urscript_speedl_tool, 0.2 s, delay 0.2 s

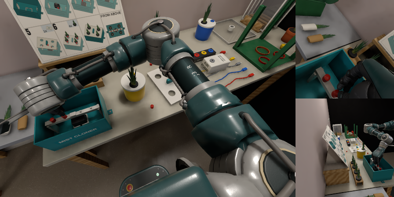R -328 440 218, 1 100 -1, -75 1 66, 0, tips 15 41 124, 24 54 125, 6 57 125, -10 41 62, -21 40 57. Base. Head -22 57. Camera 555, 0 84 54, 100 0 0

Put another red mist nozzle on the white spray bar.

speedl(in_tool([-0.231, -0.010, -0.052, 0.00, 0.00, 0.00]), a=5)
rq_move(194)
set_thumb([0.000, 0.000, 0.000])
set_index([-0.005, -0.003, -0.003])
set_middle([0.000, 0.000, 0.000])
set_ring([0.001, -0.005, 0.003])
set_little([0.000, 0.000, 0.000])
set_base([0.000, 0.000, 0.00])
set_head([0.00, 0.00])
